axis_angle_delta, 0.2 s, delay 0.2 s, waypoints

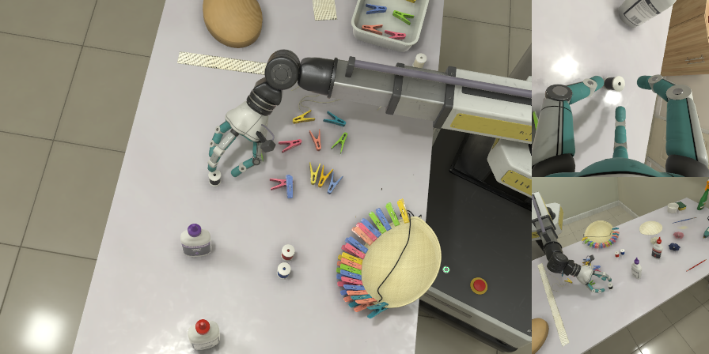R 415 -637 760, 72 -18 -67, 12 -92 38, 56, tips 0 -36 147, 31 18 147, -32 19 146. Camera 966 -313 2202, -36 -14 -92, -46 88 4

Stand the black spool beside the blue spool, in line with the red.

position: 2.1 -0.5 -2.7; rotation: 0.26 0.97 0.01 9.1; gripper: 4.3; thumb: 0.0 0.8 -0.1; index: -0.8 -0.5 -0.2; middle: 0.8 -0.5 -0.1
